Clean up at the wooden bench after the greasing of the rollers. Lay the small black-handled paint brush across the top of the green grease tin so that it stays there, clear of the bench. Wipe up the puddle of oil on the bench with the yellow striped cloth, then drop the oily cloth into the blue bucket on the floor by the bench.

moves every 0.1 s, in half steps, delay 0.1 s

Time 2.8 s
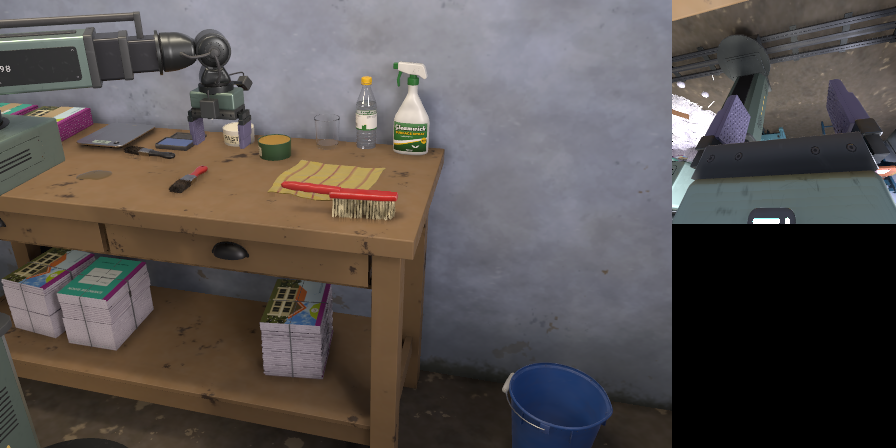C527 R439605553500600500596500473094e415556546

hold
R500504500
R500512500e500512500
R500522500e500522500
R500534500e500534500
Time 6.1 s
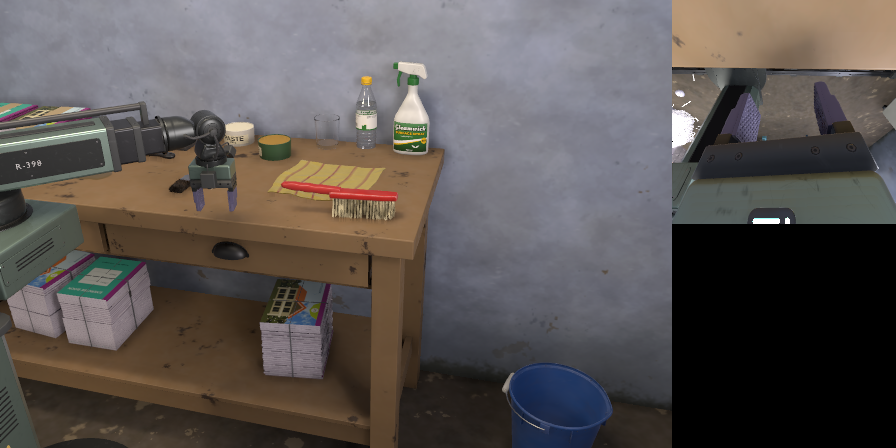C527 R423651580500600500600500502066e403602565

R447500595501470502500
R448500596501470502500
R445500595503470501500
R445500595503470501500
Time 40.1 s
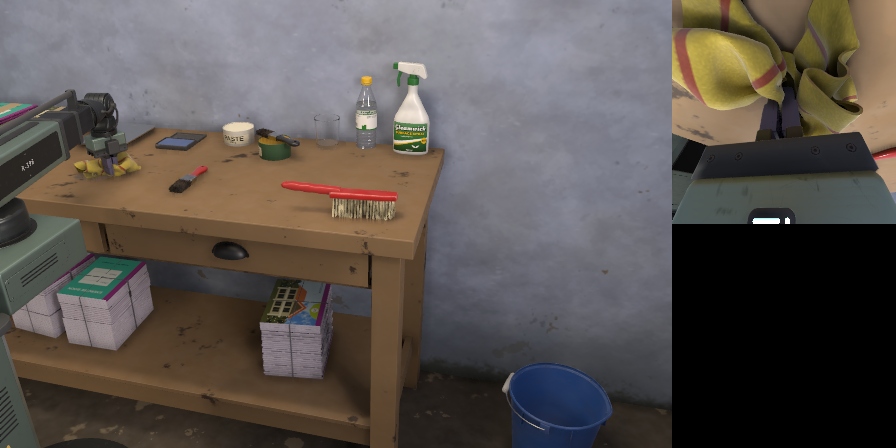C527 R336659657500600500571500570002e335611633

R450500541
R467500519
hold
hold
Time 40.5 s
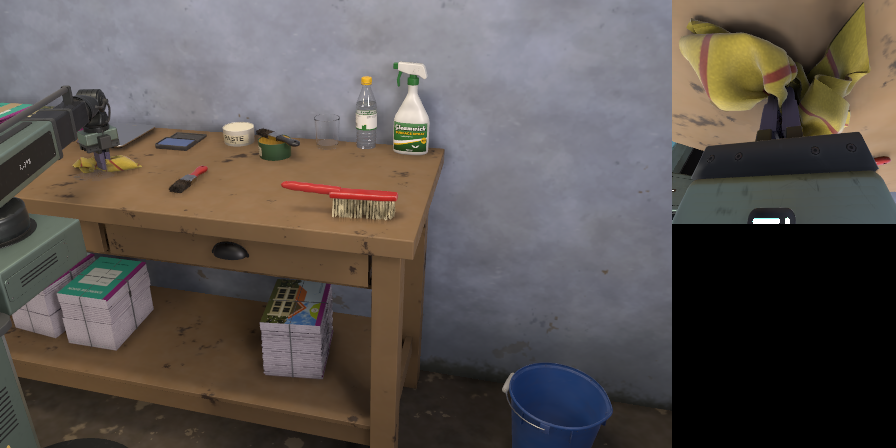C527 R329659663500600500571500570002e329611638

hold
R474500500
R446500497
R428500474
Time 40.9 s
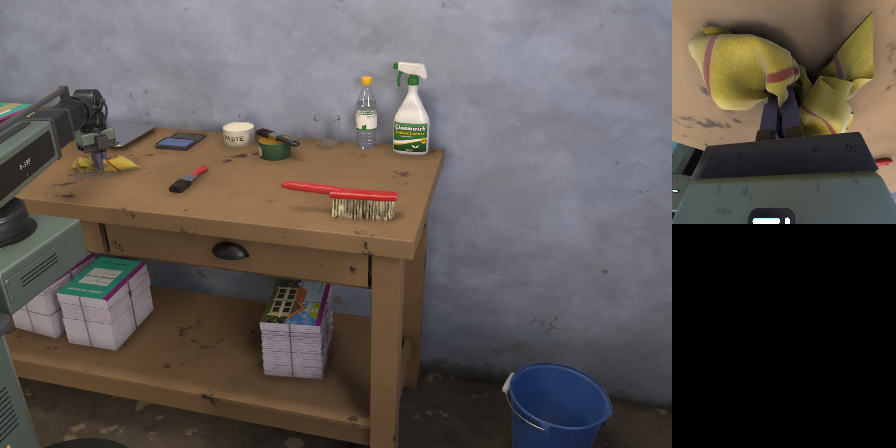C527 R324659663500600500571500570002e324611638

R428500448
R452500423
R483500409
R522500410
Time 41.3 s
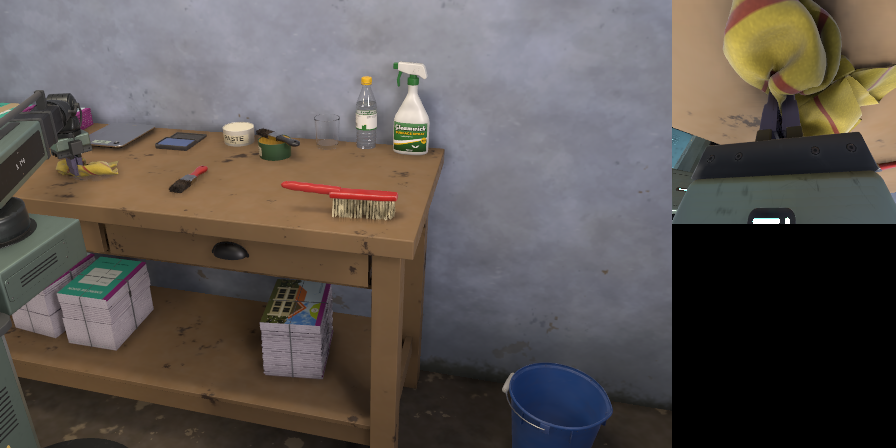C527 R314659645500600500571500570002e316611622

R553500425
R578500453
R590500485
R582500528
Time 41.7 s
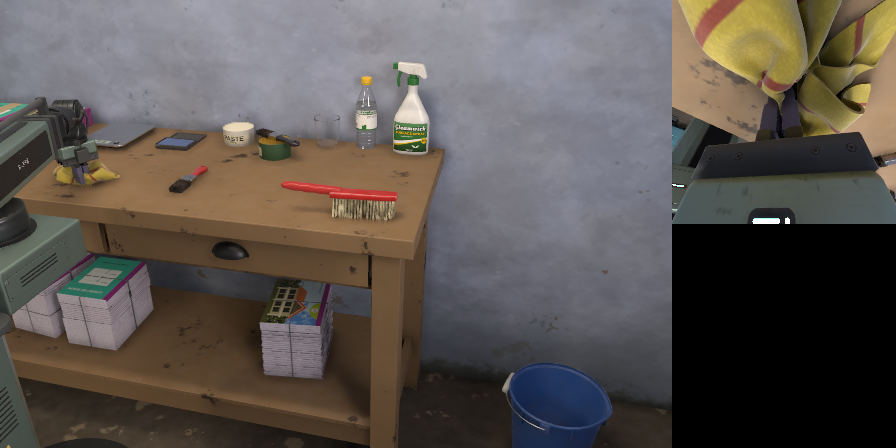C527 R329659636500600500571500570002e328611611

R558500564
R513500586
R470500587
R433500562
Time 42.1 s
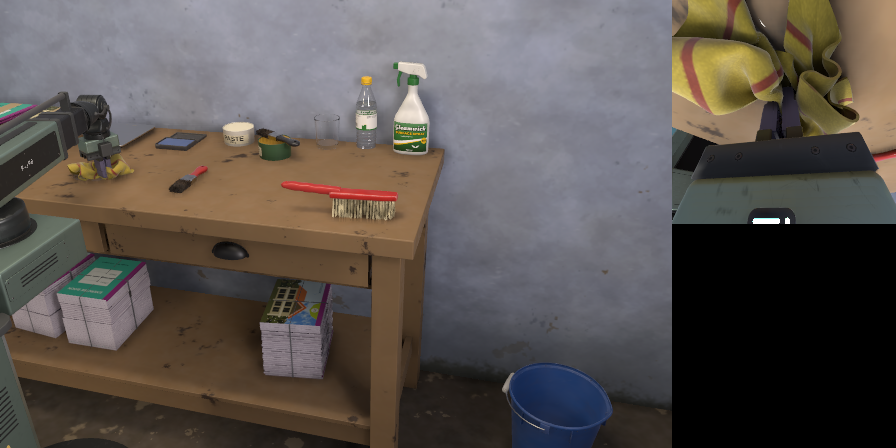C527 R330659654500600499571500570002e331611628

R414500528
R412500488
R426500454
R468500425
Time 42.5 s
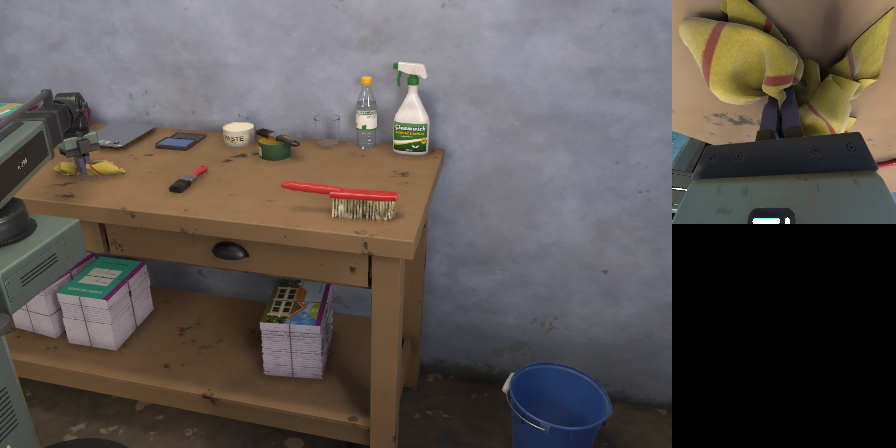C527 R314659649501600500571500570002e316611627

R511500415
R552500430
R579500462
R587500504
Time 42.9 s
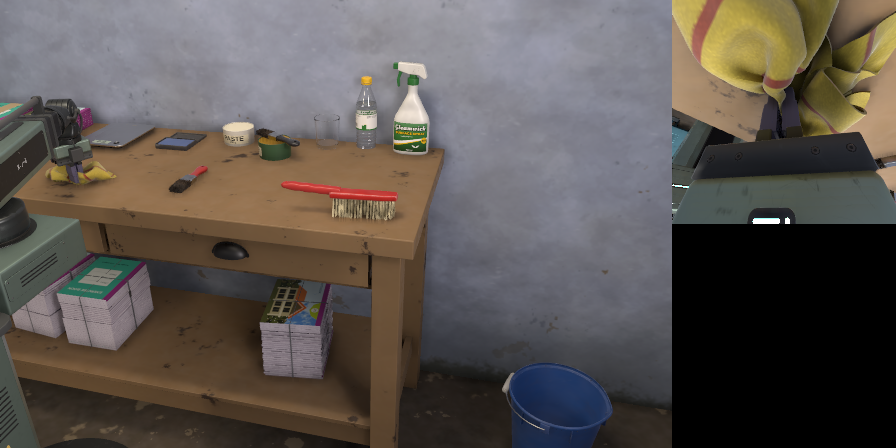C527 R324659637500600500571500570002e324611612

R576500541
R537500571
R490500583
R445500565
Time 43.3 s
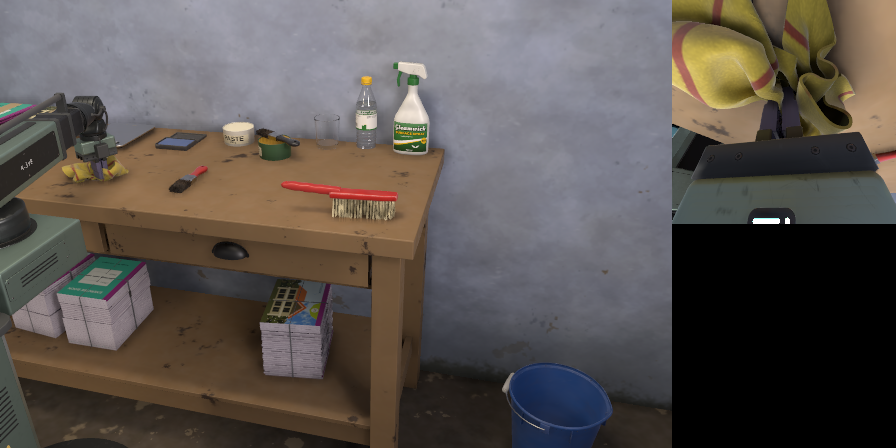C527 R332659650500600500571500570002e331611625

R420500532
R419500485
R438500448
R488500427
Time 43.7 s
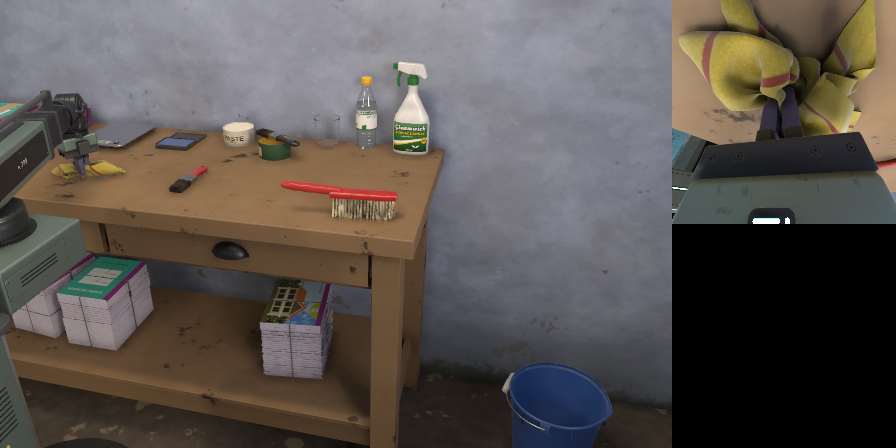C527 R316659649501600500571500570002e318611624

R536500428
R571500457
R582500497
R561500546
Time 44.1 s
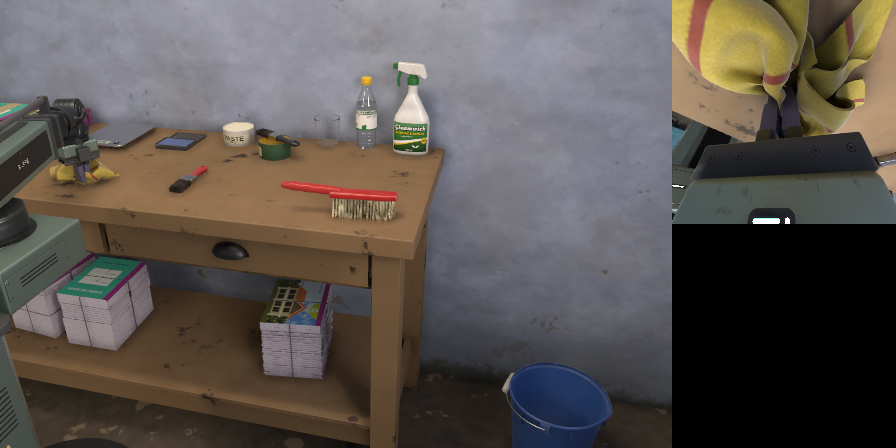C527 R328659639500600500571500570002e328611615

R526500576
R487500571
R463500546
R470500522
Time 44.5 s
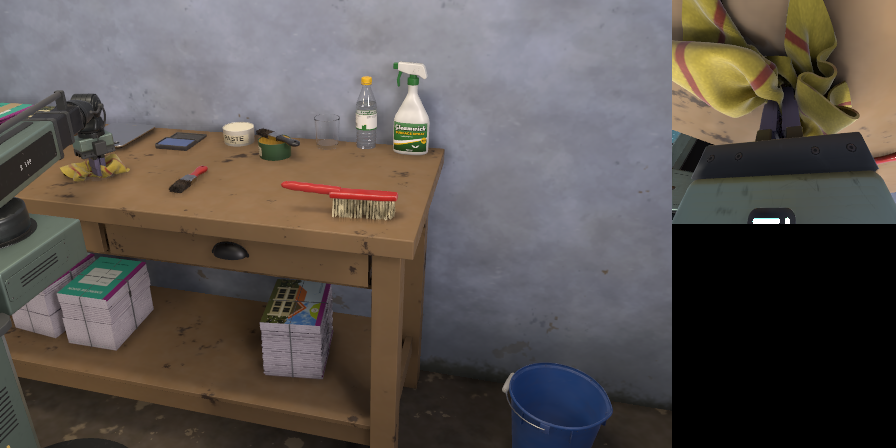C527 R328659653500600500571500570002e327611628

hold
hold
hold
hold
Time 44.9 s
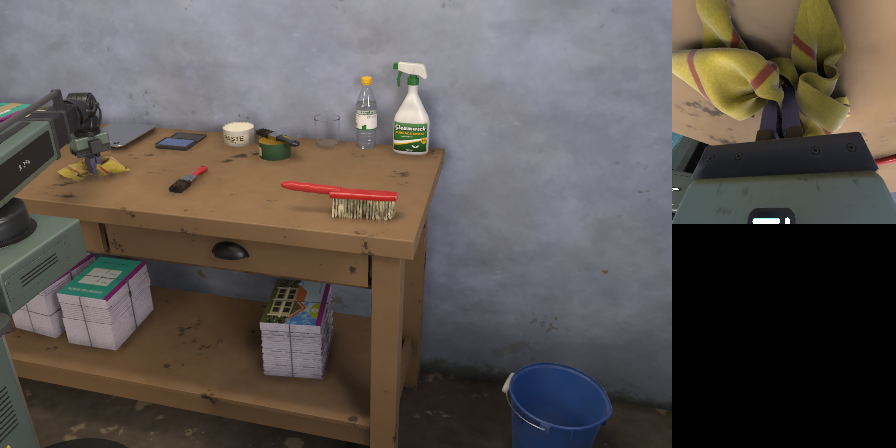C527 R326659654500600500571500570002e326611629

hold
hold
R500496500
R500486500e500486500
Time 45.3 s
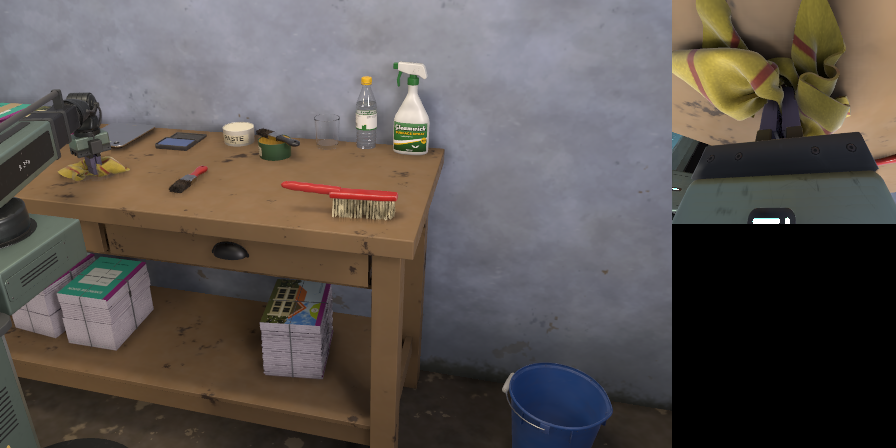C527 R326659654500600500571500570002e326610629

R500476500e500476500
R500466500e500466500
R500458500e500460500
R500450500e500456500
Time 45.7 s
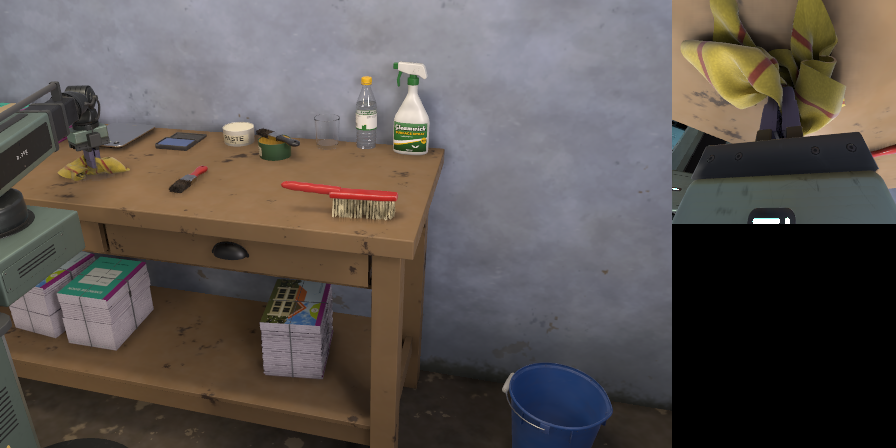C527 R326651654500600500571500570002e326603629

R500442500e500456500
R500442500e500456500
R500444500e500458500
R500442500e500458500
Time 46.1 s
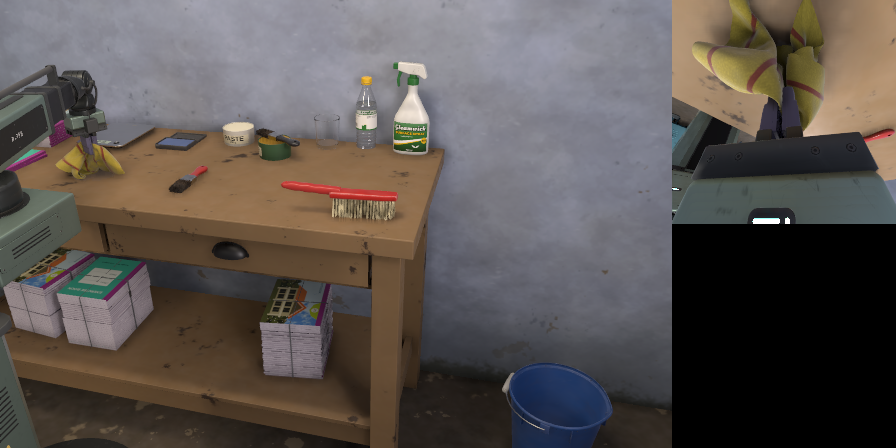C527 R326641654500600500571500570002e326593629

R500444500e500458500
R500444500e500458500
R500444500e500458500
R500444500e500458500
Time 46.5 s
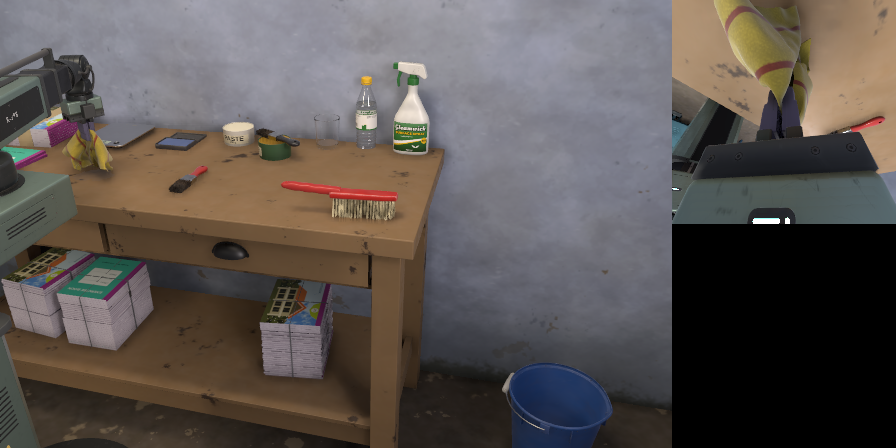C527 R326632654500600500571500570002e326583629

R500442500e500456500
R500442500e500458500
R500444500e500456500
R500442500e500456500
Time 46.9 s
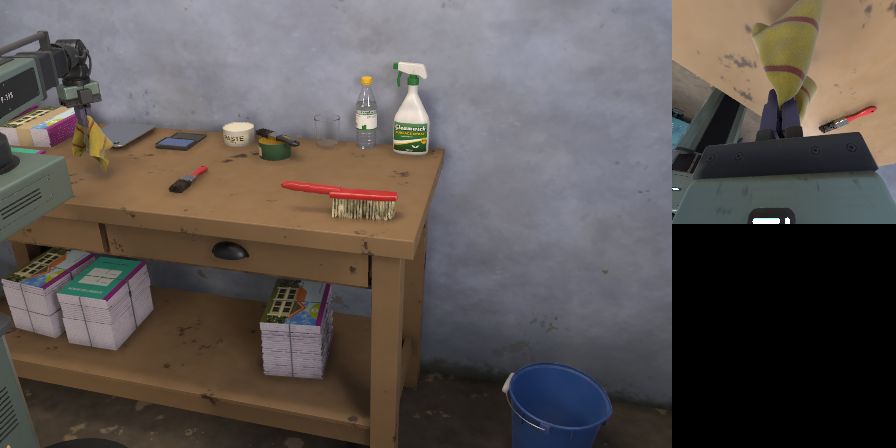C527 R326622654500600500571500570002e326573629

R500442500e500458500
R500444500e500456500
R500444500e500458500
R500444500e500458500
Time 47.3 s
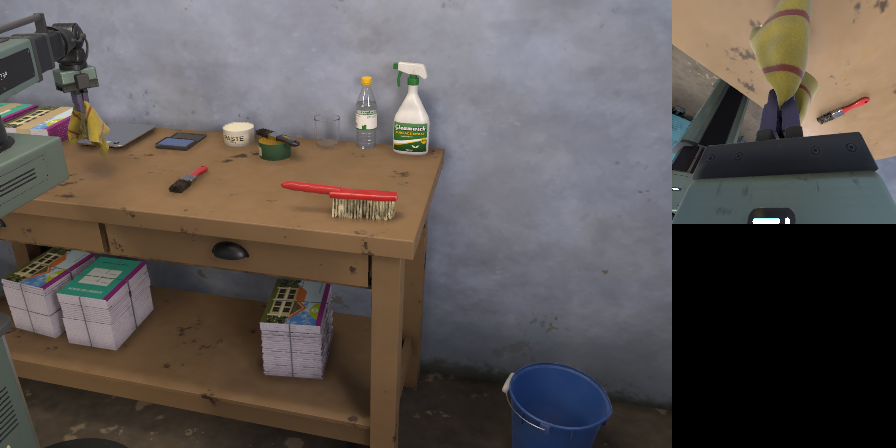C527 R326612654500600500571500570002e326563629

R500444500e500456500
R500450500e500456500
R500458500e500458500
R500472500e500472500
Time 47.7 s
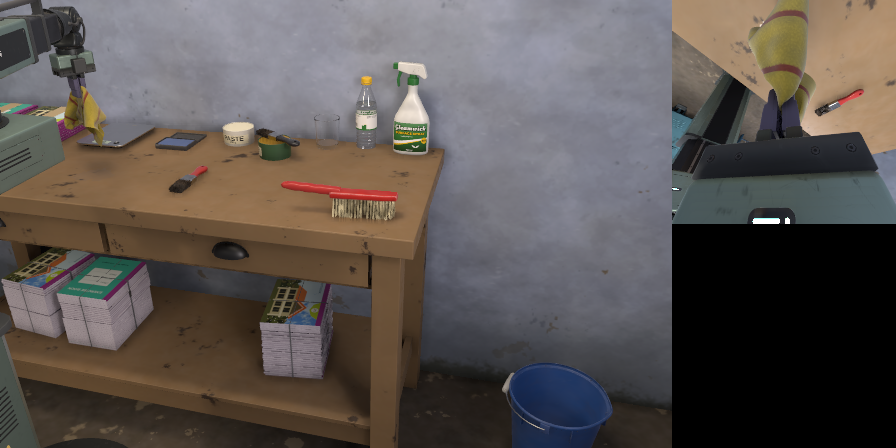C527 R326601654500600500571500570002e326553629

R500488500e500488500
hold
hold
hold
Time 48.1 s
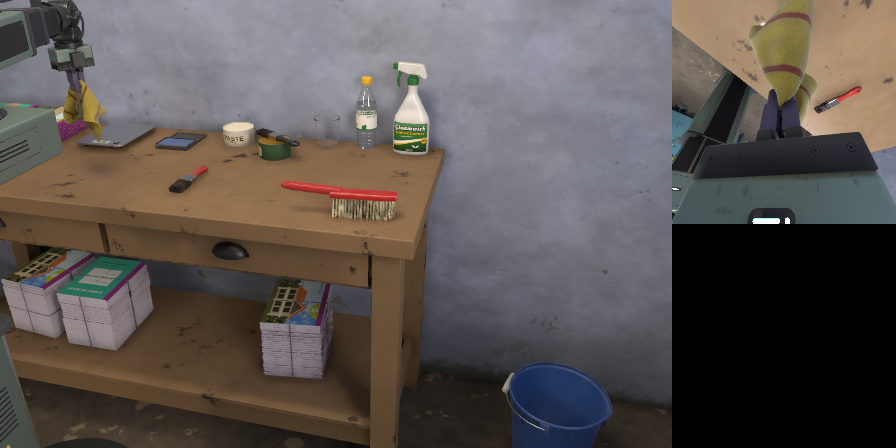C527 R326601654500600500571500570002e326552629

hold
hold
hold
B500498500
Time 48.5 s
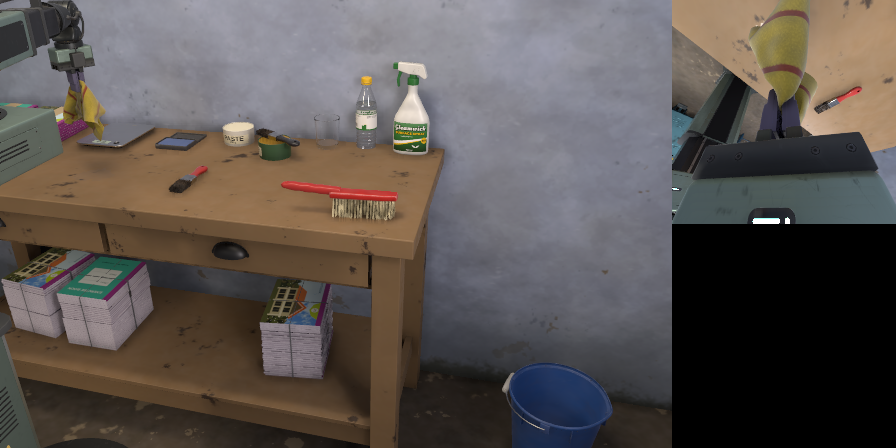C527 R326601654500600500571500570002e326552629

B500493500
B500487500
B500481500
B500475500
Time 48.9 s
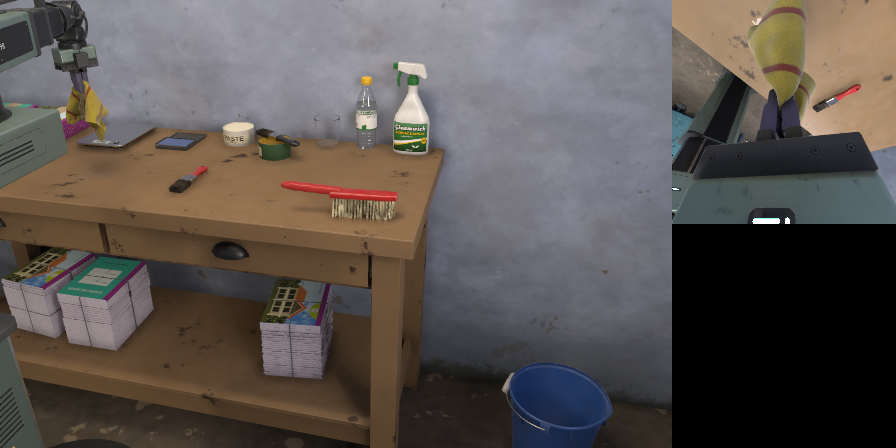C527 R331601652500600500571500570002e331552627

B500469500
B500464500
B500458500
B500453501
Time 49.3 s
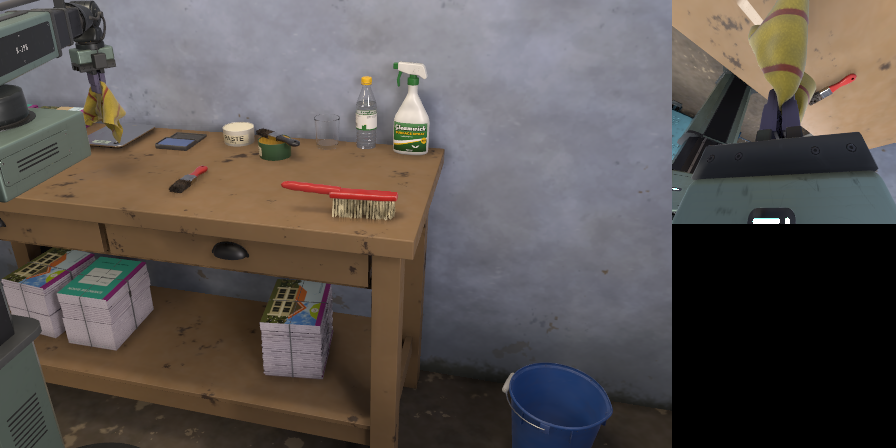C527 R346601648500600500571500570002e346552623

B500449501
B500445500
B500442500
B500438500
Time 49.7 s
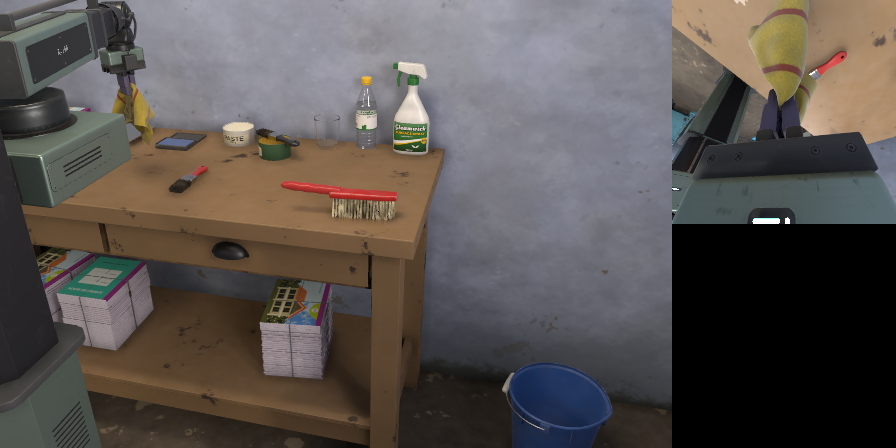C527 R369601642500600500571500570002e369552617

B500435500
B500433500
B500431501
B500429501
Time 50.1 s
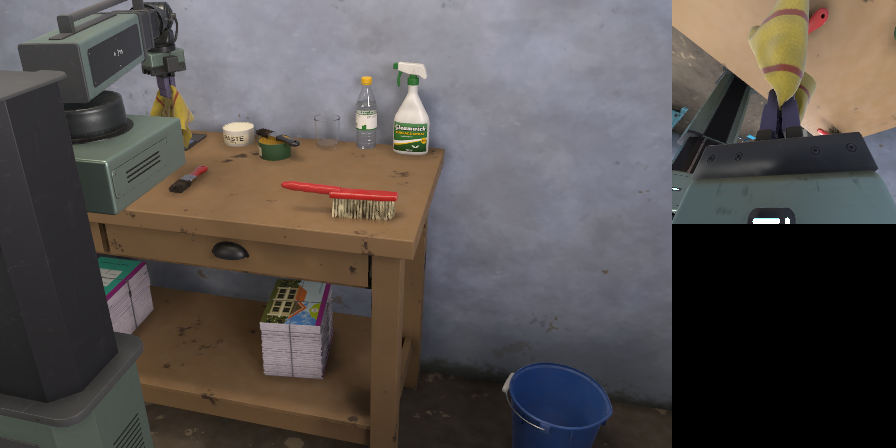C527 R398601634500600500571500570002e398552609

B500428500
B500428500
B500429500
R498500501 B500429501
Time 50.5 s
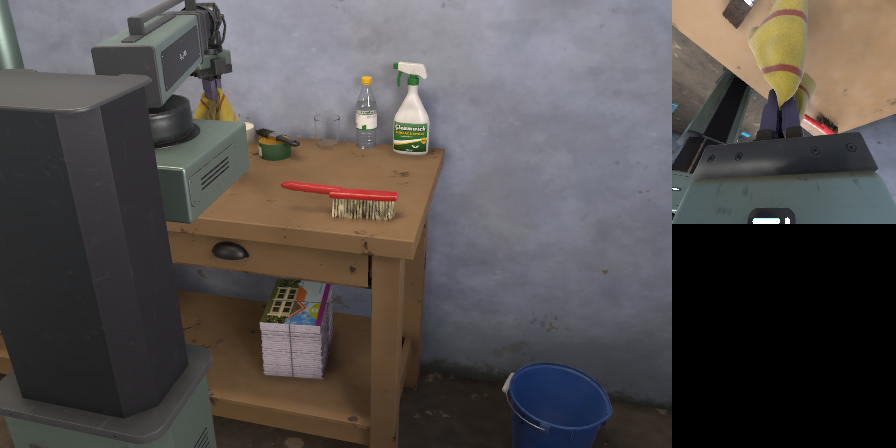C527 R432601624500600500571500570002e429552601

B500430501
B500432500
B500434500
B500437500
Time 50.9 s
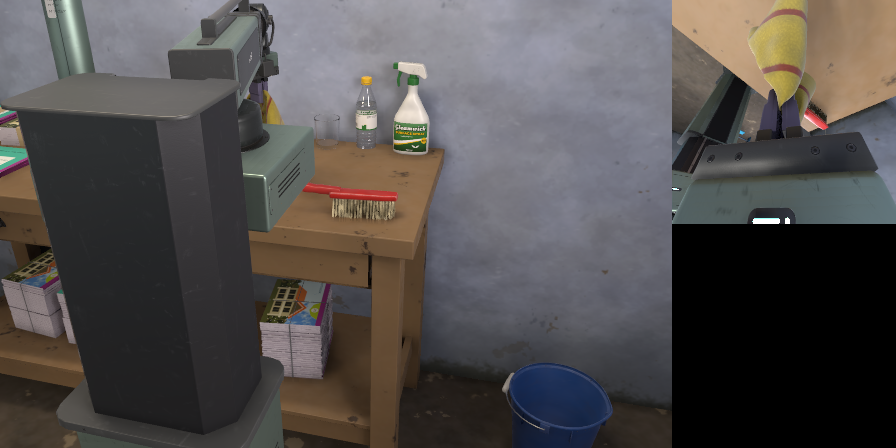C527 R458601617500600500571500570002e458552593

B500440500
B500443500
B499447501
B499452501
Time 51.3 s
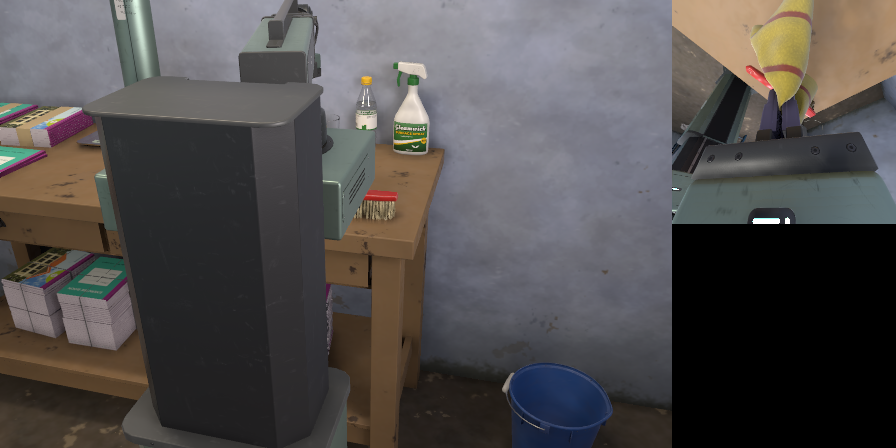C527 R482601611500600500571500570002e482552586

B500457500
B500462500
B500467500
B500472500
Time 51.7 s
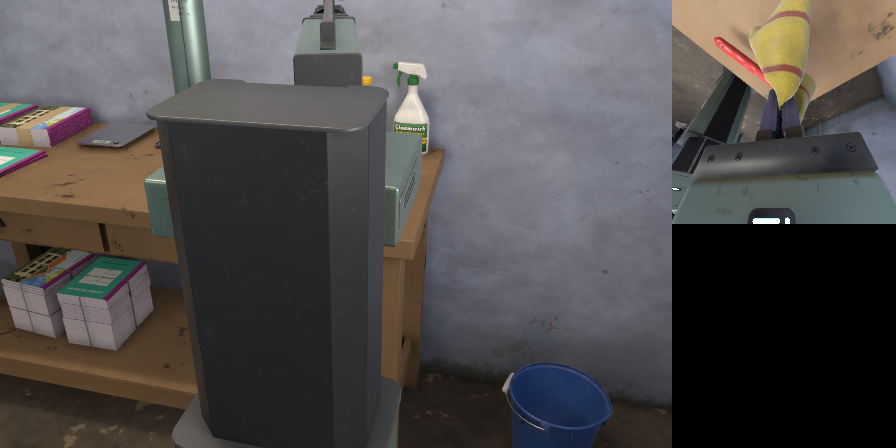C527 R500601606500600500571500571002e499552581

B500478500
B500484500
B500490500
hold
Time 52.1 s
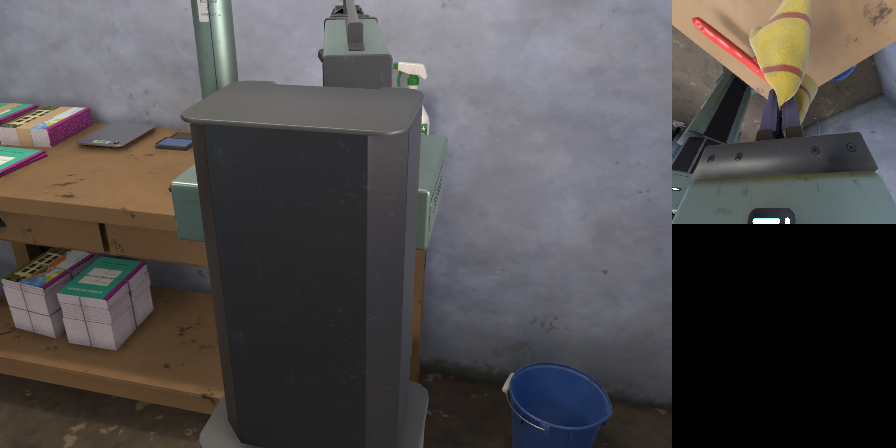C527 R506601604500600500571500571002e506552579

hold
hold
hold
hold
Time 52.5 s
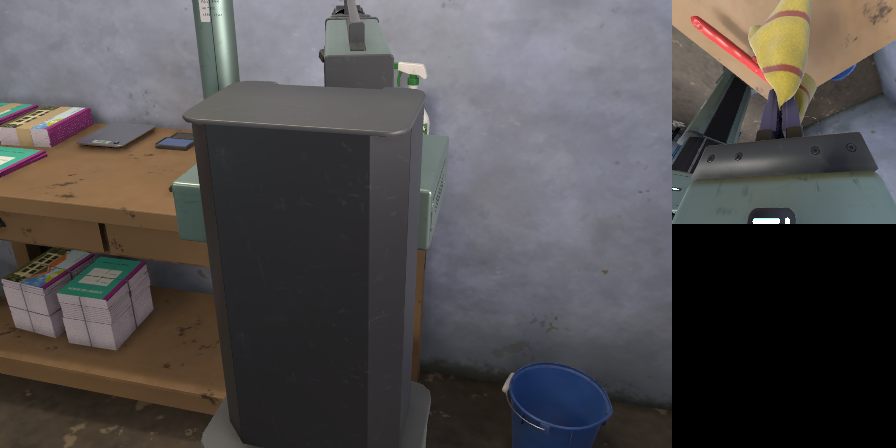C527 R506601604500600500571500571002e506552579

R523500499
R550500496
R577500493
R596500491
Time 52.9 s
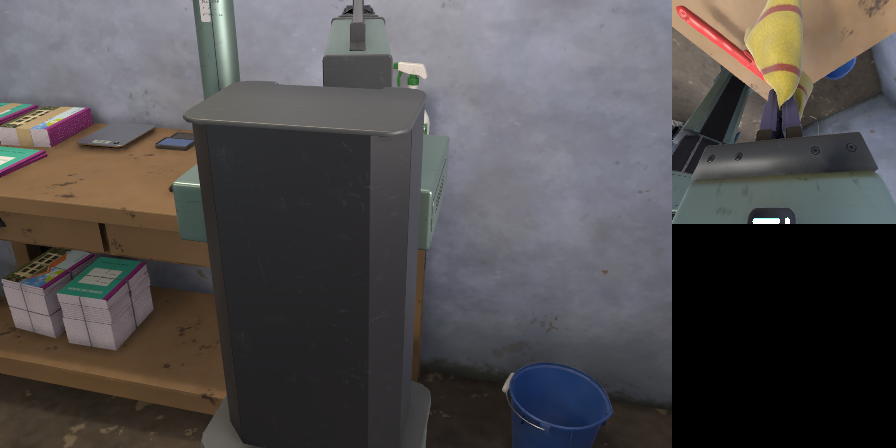C527 R519601603500600500571500571002e515552578

R607500491
R610500492
R608500493
R607500491
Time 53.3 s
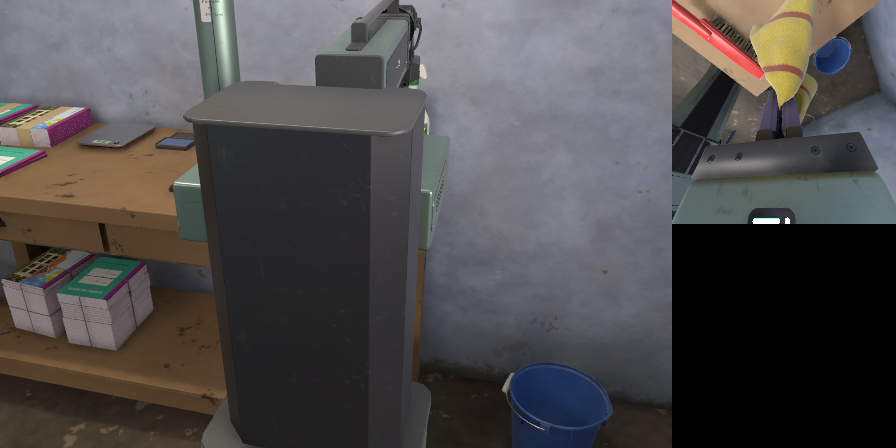C527 R540601601499600500571500571002e534552577

R607500491
R610500492
R610500492
R607500491
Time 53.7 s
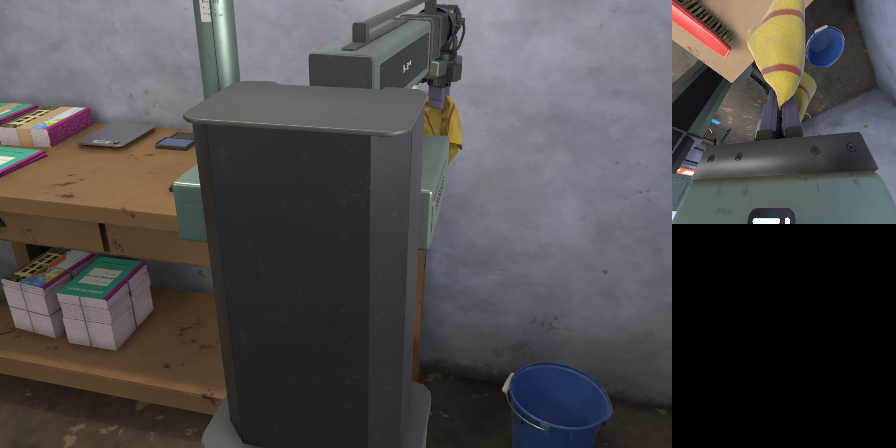C527 R564601599499600500571500571002e554552577

R607500491
R610500492
R610500492
R608500493
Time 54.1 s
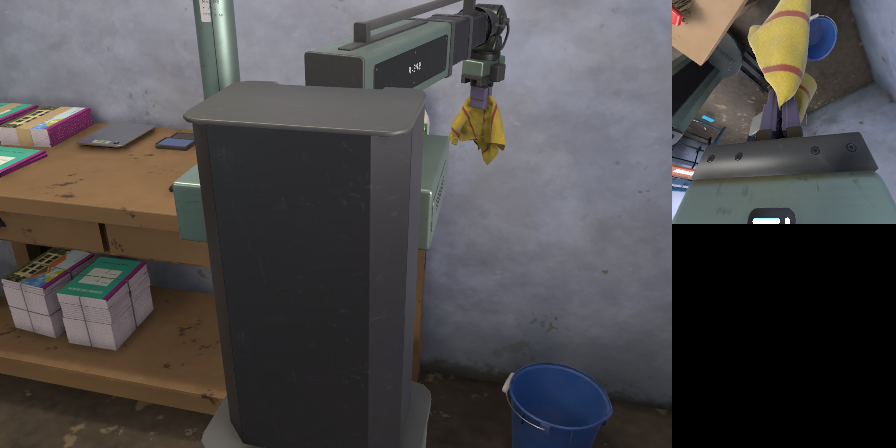C527 R588601597499600500571500571002e575552576

R608500493
R608500493
R610500492
R609500490
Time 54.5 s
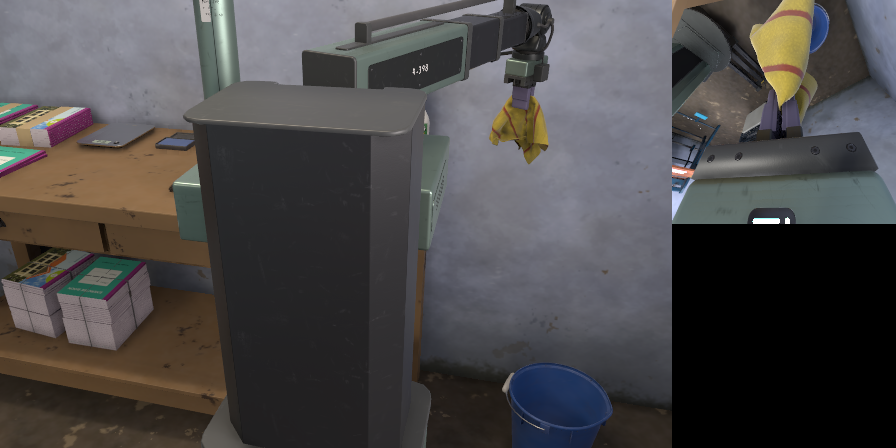C527 R612601595500600500571500571002e596552576

R609500490
R608500493
R608500493
R608500493
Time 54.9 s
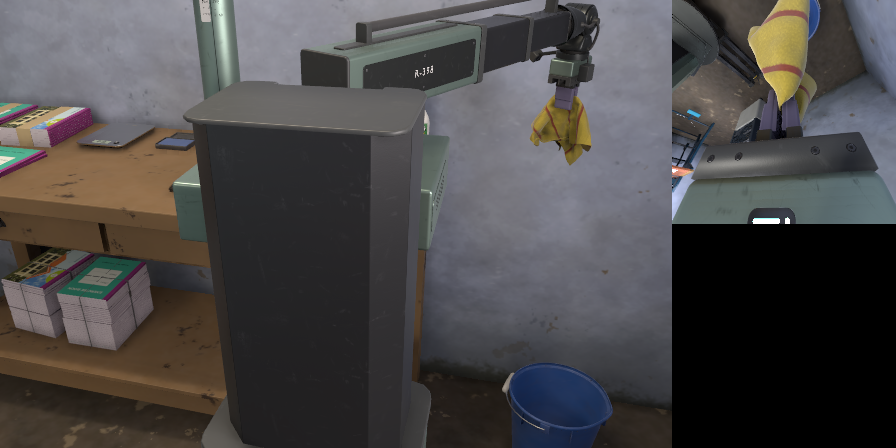C527 R636601593500600500571500571002e618552576

R603500492
R595500494
R572500495
R544500496
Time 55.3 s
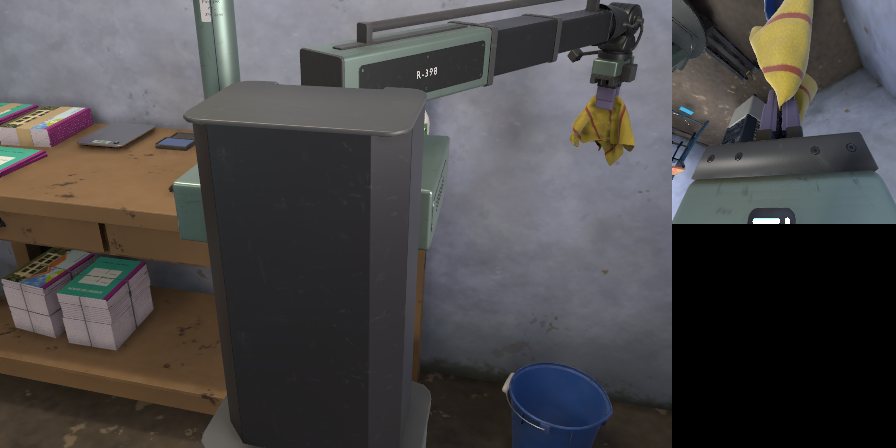C527 R656601592500600500571500571002e637552576

R521500498
hold
hold
hold
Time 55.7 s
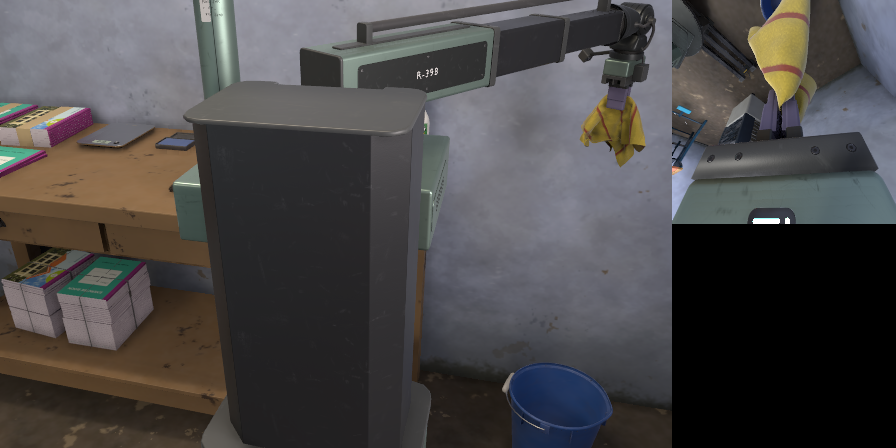C527 R659601592500600500571500571002e639552576

hold
hold
R500506500e500506500
R500516500e500516500
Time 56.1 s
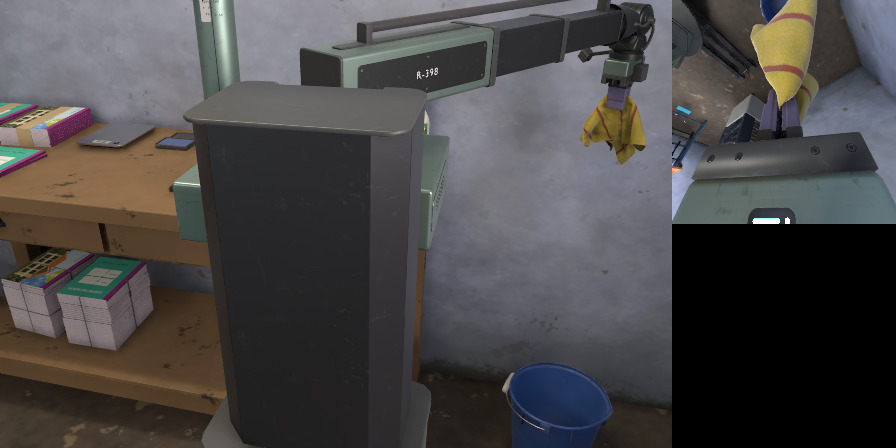C527 R659601592500600500571500571002e639552576

R500524500e500524500
R500530500e500530500
R500536500e500536500
R500542500e500540500
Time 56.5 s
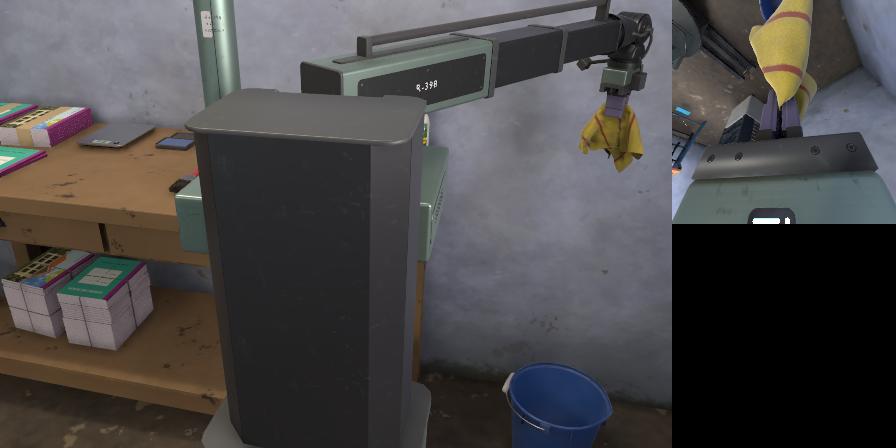C527 R659609592500600500571500571002e639559576

R500548500e500542500
R500554500e500544500
R500556500e500544500
R500556500e500542500
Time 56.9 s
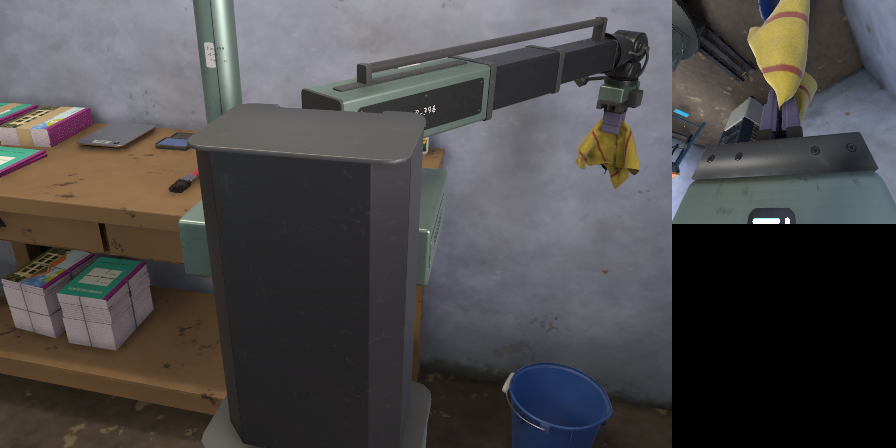C527 R659619592500600500571500571002e639569576

R500554500e500542500
R500556500e500542500
R500556500e500542500
R500556500e500542500
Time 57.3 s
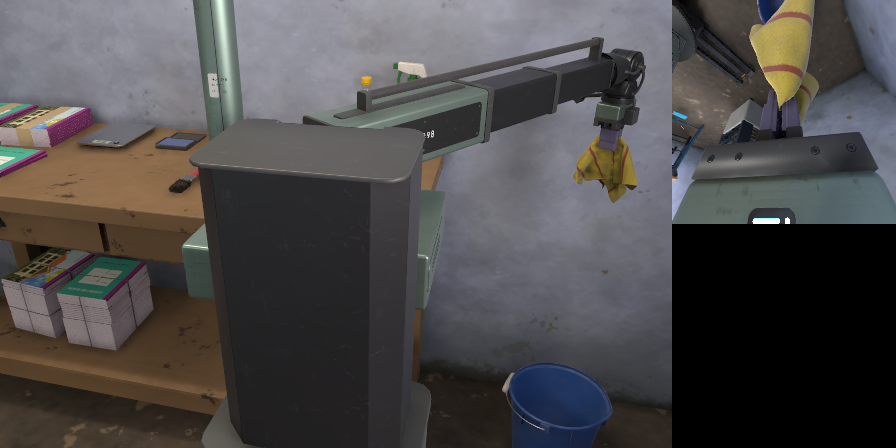C527 R659629592500600500571500571002e639579576

R500556500e500542500
R500556500e500542500
R500556500e500542500
R500556500e500542500
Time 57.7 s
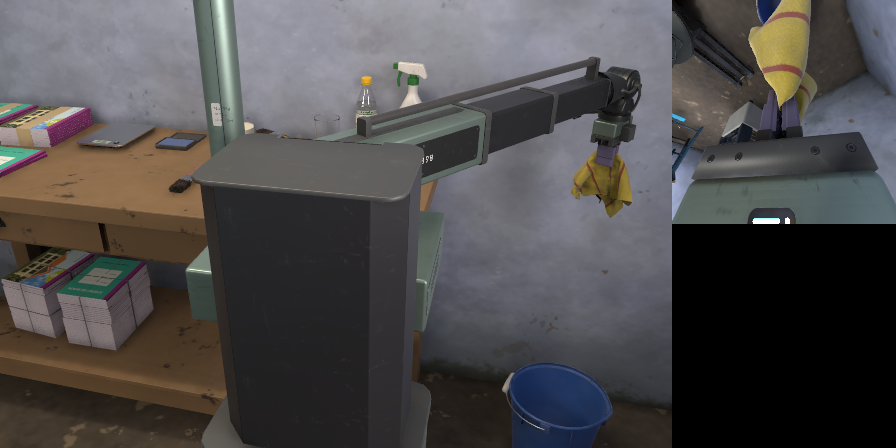C527 R659639592500600500571500571002e639589576

R500556500e500542500
R500558500e500542500
R500558500e500542500
R500558500e500542500
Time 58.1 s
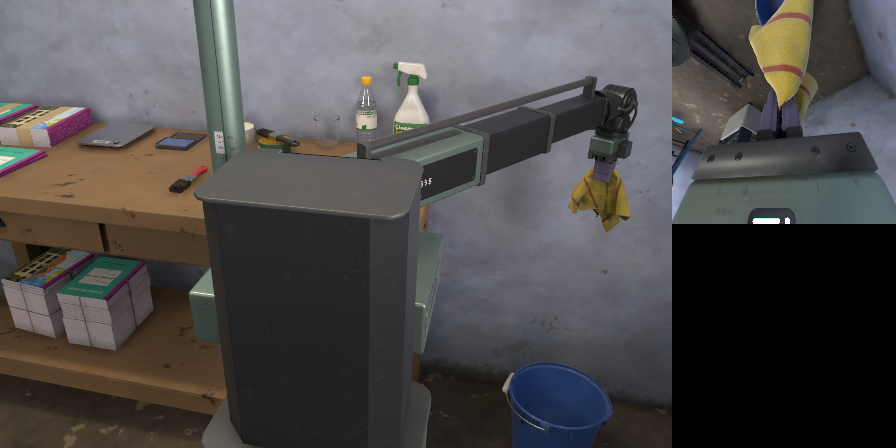C527 R659649592500600500571500571002e639599576

R500558500e500542500
R500556500e500542500
R500556500e500544500
R500554500e500542500
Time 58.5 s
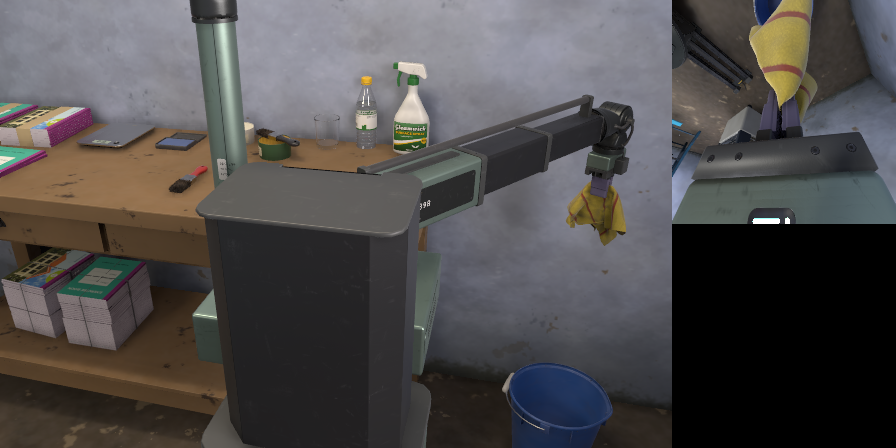C527 R659657592500600500571500571002e639609576

R500556500e500542500
R500556500e500544500
R500556500e500544500
R500556500e500544500
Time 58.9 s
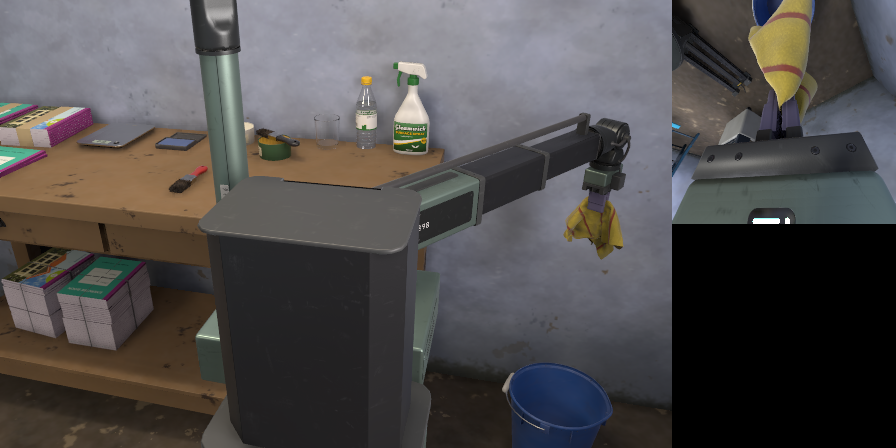C527 R659669592500600500571500571002e639619576

R500556500e500542500
R500554500e500542500
R500554500e500542500
R500550500e500542500
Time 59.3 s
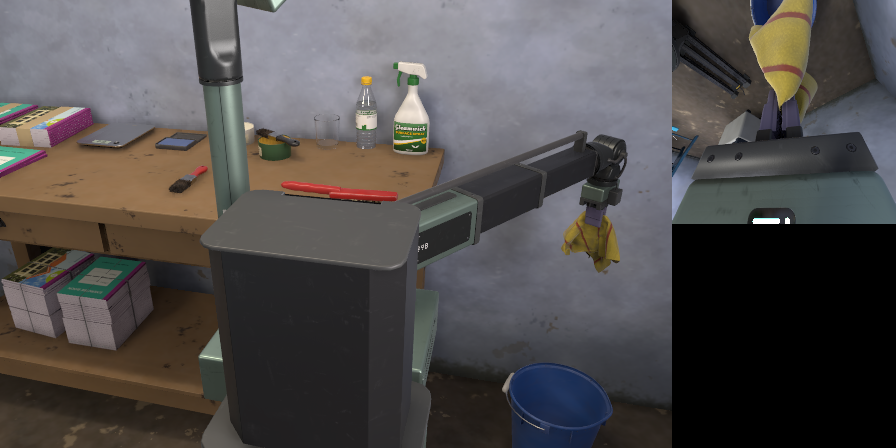C527 R659679592500600500571500571002e639629576

R500544500e500542500
R500534500e500534500
R500522500e500522500
R500512500e500512500
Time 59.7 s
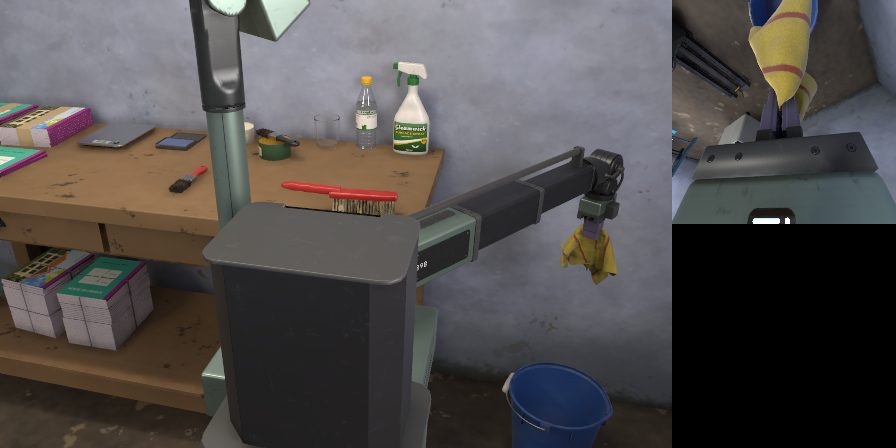C527 R659685592500600500571500571002e639636576

hold
hold
hold
hold
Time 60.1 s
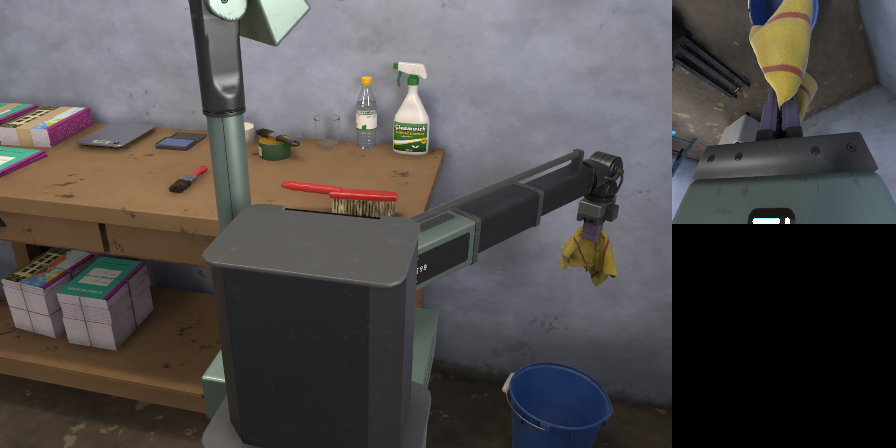C527 R659686592500600500571500571002e639637576

R498506501e500506500
R498514501e500516500
R500524500e500524500
R500530500e500530500
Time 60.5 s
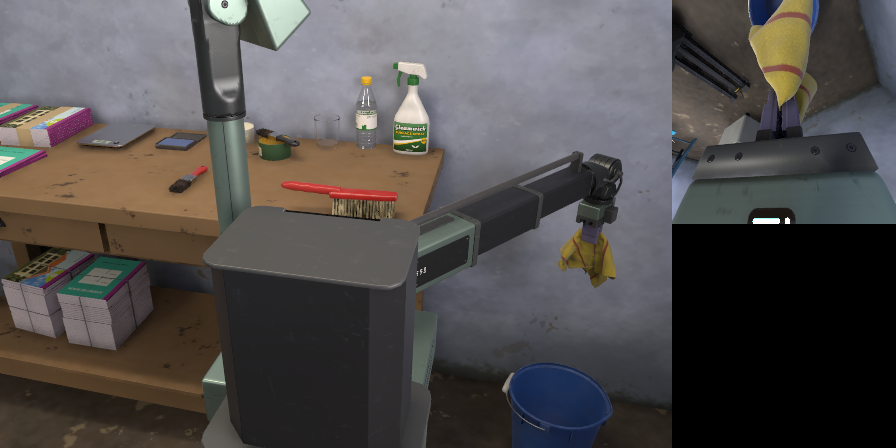C527 R659688592500600500571500571002e639640576

R500536500e500536500
R500542500e500540500
R500550500e500542500
R500556500e500544500
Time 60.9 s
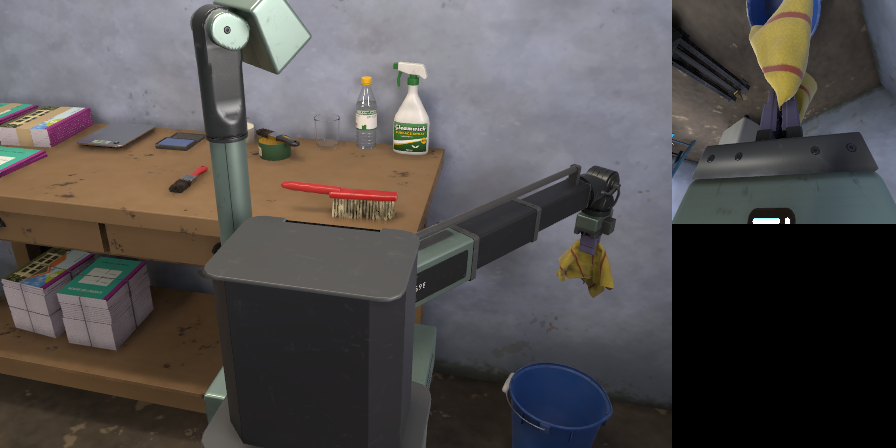C527 R659699592500600500571500571002e639649576

R500558500e500544500
R500558500e500542500
R500556500e500542500
R500558500e500542500
